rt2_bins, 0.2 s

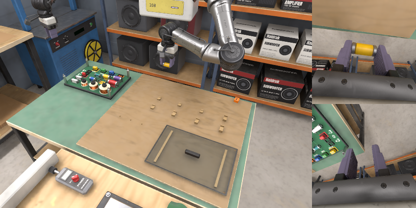R 311 -600 228, 0 1 -100, -38 -93 -1, 32. L 245 74 142, 0 0 -100, -14 -99 0, 45. Base. Camera 1234 373 744, -71 -26 -66, -34 94 0

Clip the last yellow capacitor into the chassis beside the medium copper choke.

0 128 128 128 128 128 128 169 128 128 128 128 128 128 160 128 128 116
